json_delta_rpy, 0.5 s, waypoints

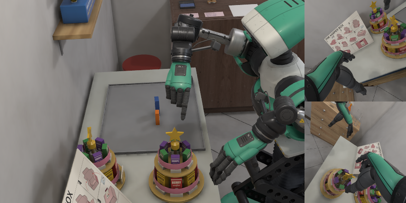R 436 137 311, 3 6 -100, 29 96 6, 60, tips 15 -4 125, 15 97 126, 7 44 74, -10 41 64, -22 40 57. L 351 383 260, 0 0 -100, -100 0 0, 96, tips 15 12 123, 21 -106 124, 4 -106 125, -13 -107 122, -28 -104 102. Base. Camera 632 1090 1009, -8 -82 -57, -99 14 -6

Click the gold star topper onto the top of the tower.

{"right": {"position": {"x": -101.8, "y": -33.9, "z": -28.0}, "rotation": {"roll": -3.5, "pitch": 1.4, "yaw": -0.2}, "grip": 0.65, "thumb": {"thumb_x": 0.2, "thumb_y": -1.7, "thumb_z": -0.2}, "index": {"index_x": 0.1, "index_y": 3.0, "index_z": -0.4}, "middle": {"middle_x": 0.0, "middle_y": 0.0, "middle_z": 0.2}, "ring": {"ring_x": 0.0, "ring_y": -1.0, "ring_z": 1.9}, "little": {"little_x": 1.0, "little_y": -1.0, "little_z": 2.3}}, "left": {"position": {"x": 0.1, "y": -0.2, "z": 0.0}, "rotation": {"roll": -0.2, "pitch": -0.2, "yaw": 0.0}}, "base": {"forward": -0.1, "left": -0.2, "turn_left": 0.0}}
